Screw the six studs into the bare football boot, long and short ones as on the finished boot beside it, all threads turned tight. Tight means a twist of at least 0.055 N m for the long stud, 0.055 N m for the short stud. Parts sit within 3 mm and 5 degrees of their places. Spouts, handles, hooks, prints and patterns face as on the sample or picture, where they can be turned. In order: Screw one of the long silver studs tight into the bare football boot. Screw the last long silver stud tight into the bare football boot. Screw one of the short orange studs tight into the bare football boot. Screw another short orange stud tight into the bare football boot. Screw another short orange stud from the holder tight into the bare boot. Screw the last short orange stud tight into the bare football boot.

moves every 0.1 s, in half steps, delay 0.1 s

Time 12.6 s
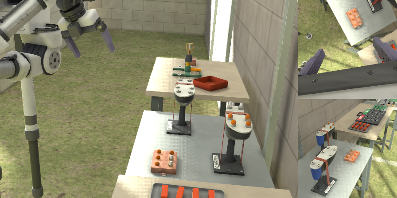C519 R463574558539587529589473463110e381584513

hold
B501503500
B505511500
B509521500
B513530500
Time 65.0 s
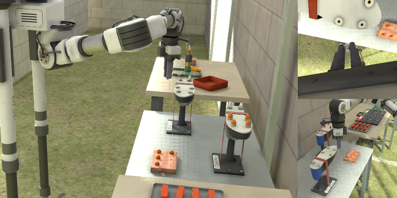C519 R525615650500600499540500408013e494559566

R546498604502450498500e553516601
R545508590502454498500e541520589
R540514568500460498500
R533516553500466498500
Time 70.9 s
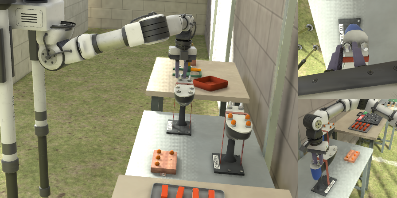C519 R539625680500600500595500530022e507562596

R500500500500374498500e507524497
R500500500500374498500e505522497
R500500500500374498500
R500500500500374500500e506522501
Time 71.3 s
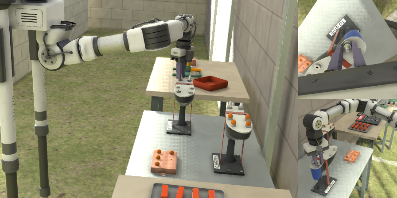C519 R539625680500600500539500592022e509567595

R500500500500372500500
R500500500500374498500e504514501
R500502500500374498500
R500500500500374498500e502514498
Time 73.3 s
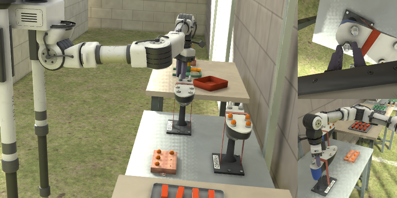C519 R539625680500600500558500418019e511581596

hold
hold
hold
hold
R500500498500550500500e498490498
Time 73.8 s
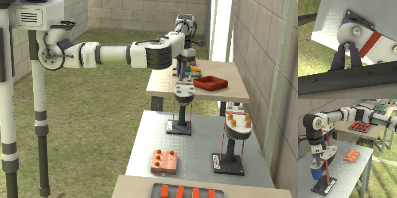C519 R539625680500600500559500419013e511581596

R500500498500598500500
R500500498498626502500e498484500
R500500498500626502500
R500500498500628502500
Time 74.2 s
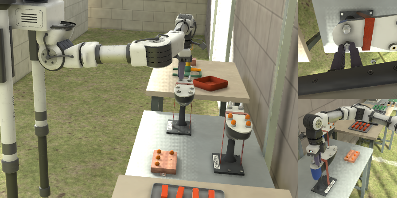C519 R539625680500600501489501401013e511578595

R500500498500628502500e498490498
R500500498500628502500
R500500498499626504500e498480502
R500500498499626504500
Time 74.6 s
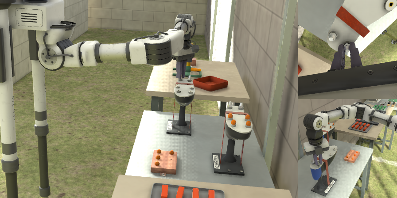C519 R539625680501600500417501445013e510576595

R500500498499626504500
R500500498499626504500e498488500
R500500498501626504500
R500500498501628504500e498482502
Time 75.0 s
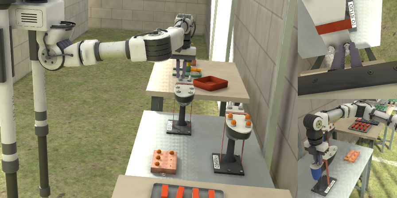C519 R539625680501600499404501528013e510573595

R500500498501628504500
R500500500502626502500e496482499
R500500500502626502500
R500500500502626502500e496482499
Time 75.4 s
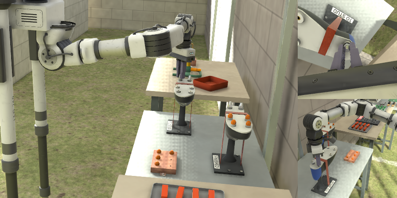C519 R539625680501600499450501587013e510571596

R500500498502626502500
R500500498502626502500e494478497
R500500498502628502500
R500500500502628502500e492476497
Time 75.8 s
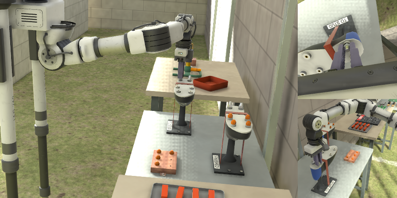C519 R539625680500600499534501594013e509567596

R500498500502626502500
R500498500502626500500e492474501
R500498500502618500510
R500498500502578502509
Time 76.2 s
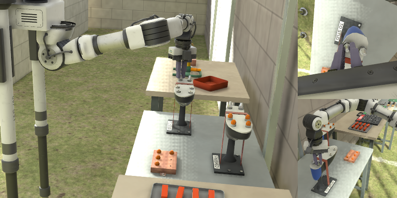C519 R539625680500600499597500526013e507561596

R500498500502534502500
hold
hold
hold
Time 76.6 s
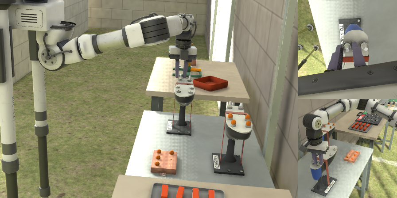C519 R539624680500600500599500511022e507561596

hold
hold
R500500500500452498500e502506498
R500502500500402498500e505514497
R500502500500374498500
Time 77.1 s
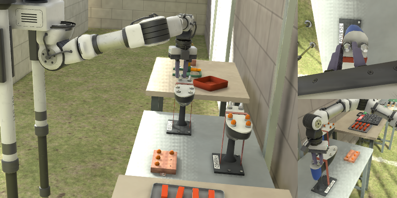C519 R539624680500600500591500541022e508562596

R500500498500374500500e507526497
R500500498500374500500
R500500500500374498500e504518499
R500502500500374498500
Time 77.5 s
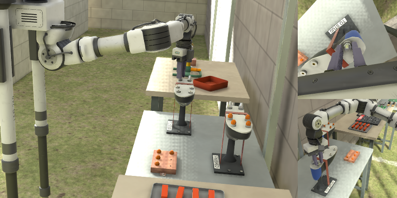C519 R539625680500600500538500593022e509566595

R500500500500374498500e504516501
R500500500500372498500
R500500500500372498500e504518501
R500500500500374498500e502514498
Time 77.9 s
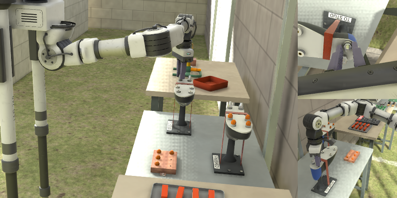C519 R539625680500600500453500588022e509570595

R500500500500374500500
R500500500500374500500e504516503
R500502500500374498500
R500502500500374498500e502512500
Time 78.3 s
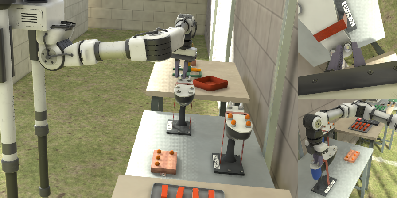C519 R539625680500600500401500511022e510575595

R500500500500372498500
R500498500500372498500e502508502
R500500500500374498500
R500500500500374498500e502508502
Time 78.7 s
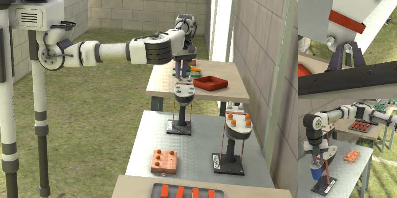C519 R539625680500600500428500431022e511577595

R500502500500374498500
R500500500500374498500e500508498
R500500500500374498500
R500500500500372498500e500502500
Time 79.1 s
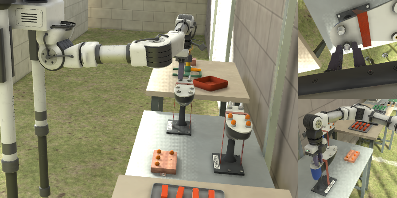C519 R539625680500600500507500400022e511579596

R500502500500380500478
R500500500500422500500
R500500500500468500500
hold
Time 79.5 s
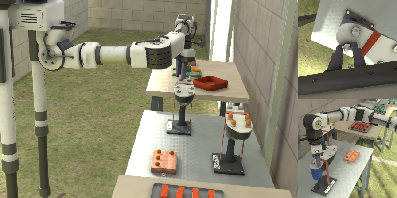C519 R539625680500600500559500420014e511581596

hold
hold
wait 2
R500500498500548500500e499494496
R500500498500598500500
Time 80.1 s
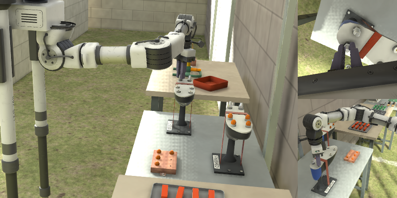C519 R539625680500600500560500420013e511581596

R500500498498626502500e498490498
R500500498498628502500
R500500498500628502500e498482500
R500500498500628502500
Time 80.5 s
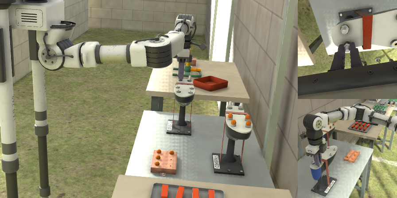C519 R539625680500600500490500401013e511579596

R500500498499628504500
R500500498499628504500e498488500
R500500498499626504500
R500500498499626504500e498486500
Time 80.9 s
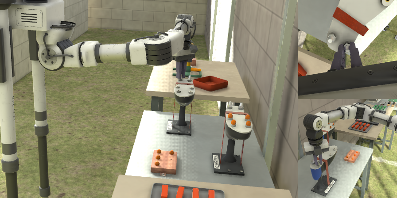C519 R539625680501600500412501453013e510576595

R500500498499628504500
R500500498501628504500e498486500
R500498498501626504500
R500498498501626504500e496484497
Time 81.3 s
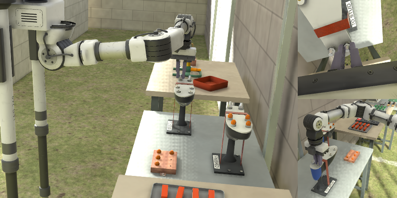C519 R539625680501600500404501527013e510574595

R500498498501628504500
R500498498502628502500e496480499
R500498500502628502500
R500498500502626502500e494476499
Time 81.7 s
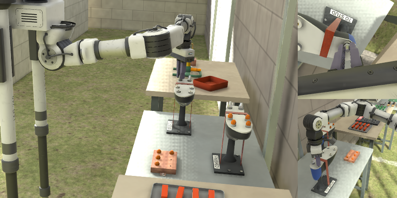C519 R539625680501600499469501595013e509570596

R500498500502626502500
R500498498502626502500e494478499
R500498498502628502500
R500498500502628502500e492476497
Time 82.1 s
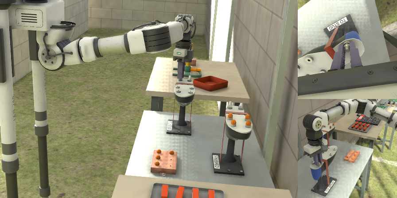C519 R539625680501600499553501585013e508565596

R500498500502626502500
R500498500502618502510e492476499
R500498500502578500509
R500498500502534500500
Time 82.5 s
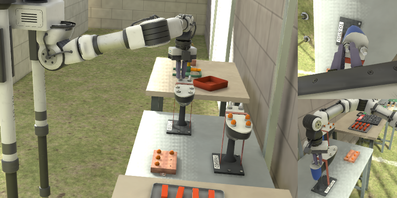C519 R539625680500600499598500518013e507561597

hold
hold
hold
R500500500500452500500
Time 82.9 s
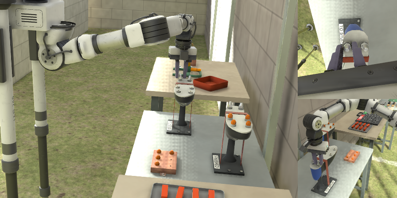C519 R539625680500600500599500511022e507561596

R500500500500402500500e505520495
R500502500500374500500
R500500498500374498500e507524497
R500502500500374498500e505520497
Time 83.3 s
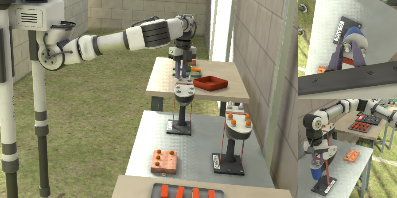C519 R539625680500600500573500568022e508566596

R500500500500374498500
R500500500500374500500e504520499
R500500500500374500500
R500500500500374500500e504518501
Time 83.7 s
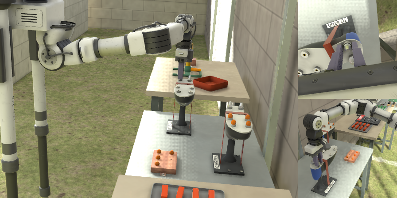C519 R539625680500600500506500600022e509569595

R500500500500372498500
R500500500500372498500e504514503
R500502500500374498500
R500500500500374498500e502510500
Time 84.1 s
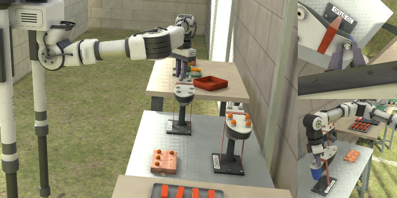C519 R539625680500600500420500560022e510573595

R500500500500374498500
R500500500500374498500e502512500
R500502500500374500500
R500500498500372498500e502506502
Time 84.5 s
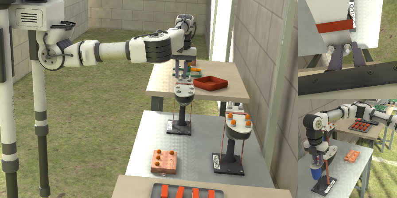C519 R539625680500600500402500478022e511576595

R500500500500372498500
R500500500500374498500e502508502
R500502500500374498500
R500500500500374498500e502508502
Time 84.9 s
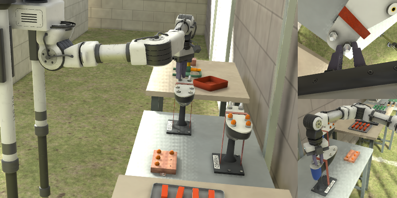C519 R539625680500600500445500416022e511578595

R500500500500374498500
R500500500500374498500e502506502
R500502500500380500478
R500500500500420500500
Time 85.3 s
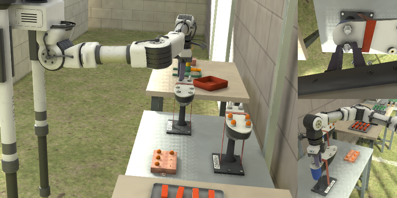C519 R539625680500600500538500408022e511580596

hold
hold
hold
hold
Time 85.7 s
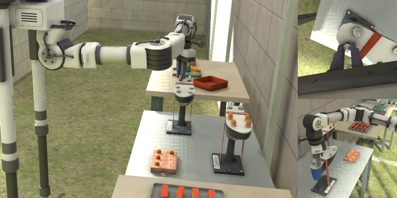C519 R539625680500600500560500420013e511581596

hold
hold
R500500498498548500500e498490498
R500500498498596500500
R500500498498624500500e498484500
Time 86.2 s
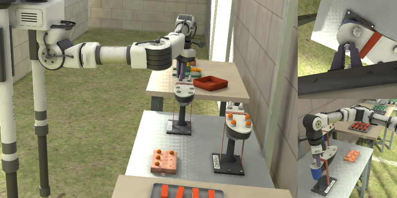C519 R539625680500600500552500414013e511581596

R500500498498628502500
R500500498500628502500e498488498
R500500498500628502500
R500500498499626504500e498484500
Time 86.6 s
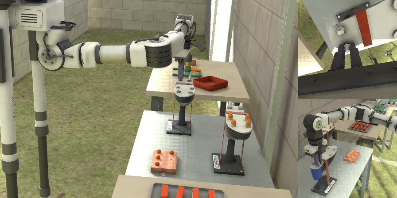C519 R539625680501600501459501409013e511578595

R500500498499626504500
R500500498499626504500e498486500
R500500498499628504500
R500498498501628504500e498486500
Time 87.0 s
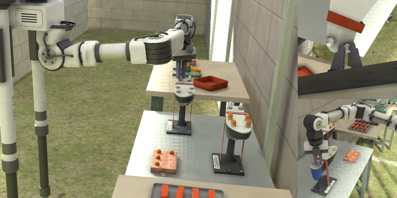C519 R539625680501600500404501473013e510576595

R500498498501628504500
R500498498501626504500e498482502
R500498498501626504500
R500498498501626504500e496484497
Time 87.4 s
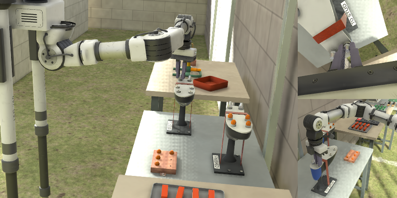C519 R539625680501600499417501556013e510572595

R500498498502628502500
R500498498502628502500e496482499
R500498500502628502500
R500498500502626502500e494476499
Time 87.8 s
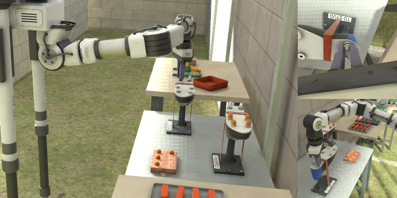C519 R539625680501600499490501600013e509569596

R500498500502626502500
R500498498502626502500
R500498498502626502500e494480499
R500498500502628502500
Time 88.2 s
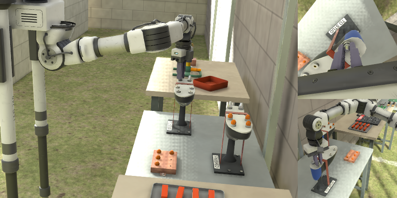C519 R539625680500600499562500579013e509566596

R500498500502620502510e492474499
R500498500502578500509
R500498500502532500500
hold
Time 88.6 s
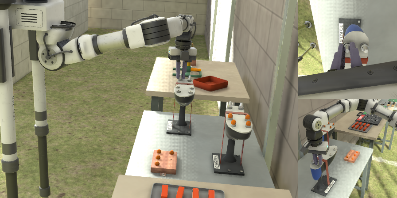C519 R539625680501600499599499513022e507561596

hold
hold
hold
hold
R500500500500452500500
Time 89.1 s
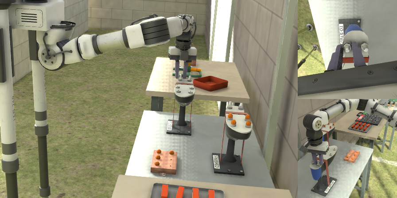C519 R539625680500600500599500512022e507562596

R500500500500404500500e505520497
R500500498500376500500
R500500498500374498500e505520497
R500500500500374498500
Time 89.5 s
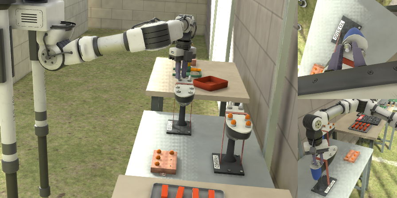C519 R539625680500600500565500576022e508566595

R500500500500374498500e504518499
R500502500500374500500
R500500500500372498500e504516501
R500500500500372498500
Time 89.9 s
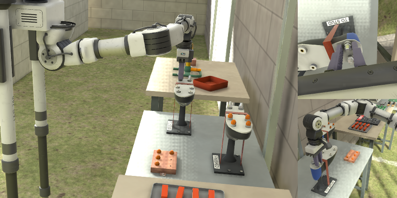C519 R539625680500600500484500599022e509570595

R500498500500374498500e504512503
R500502500500374500500
R500500500500374500500e503510505
R500500500500374498500
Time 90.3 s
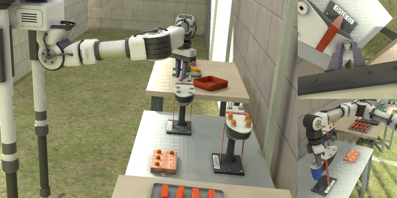C519 R539625680499600500414499551022e510574595

R500500500500374498500e502512500
R500502500500372498500
R500500500500372498500e502508502
R500500500500374498500
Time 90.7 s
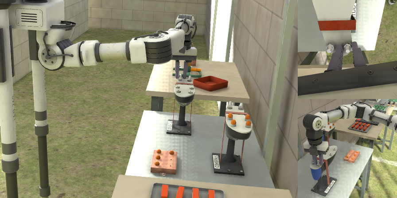C519 R539625680500600500406500467022e511577595

R500500500500374498500e500508498
R500500500500374498500
R500500500500374498500e502506502
R500500500500374500500
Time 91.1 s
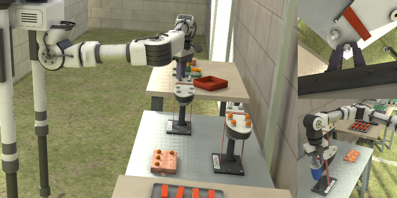C519 R539625680500600500464500407022e511579595

R500500500500372500500e502510502
R500500500500372498500
R500500500500382498478e500502500
R500500500500422498500
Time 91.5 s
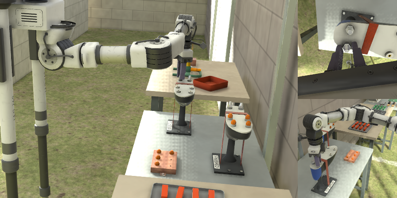C519 R539625680500600500548500412022e511581596

R500500500500466500500
hold
hold
hold
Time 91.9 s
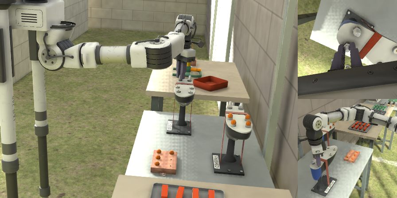C519 R539625680500600500560500420013e511580596

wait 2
R500500498500550500500
R500500498500598502500e499496496
R500500498500626502500
R500500498500628502500e500488502
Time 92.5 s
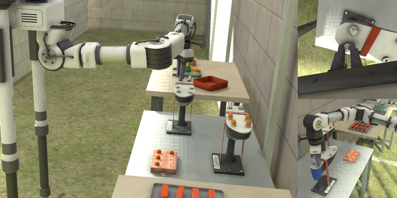C519 R539625680500600500523500403013e511580596

R500500498500630502500
R500500498500630502500e498484500
R500500498499630504500
R500500498499628504500e498486500
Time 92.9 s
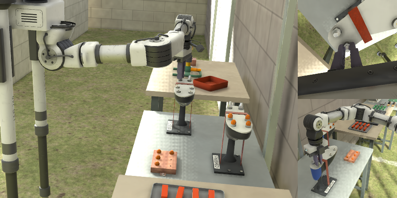C519 R539625680501600500440501420013e511577595

R500500498499628504500
R500500498500628502500e498486500
R500500498501630504500
R500500498501630504500e498486500
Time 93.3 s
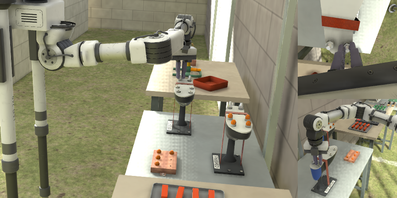C519 R539625680501600499400501494013e510575595

R500500498501630504500
R500500498502628502500e496482497
R500500498502628502500
R500500498502628502500e496484497
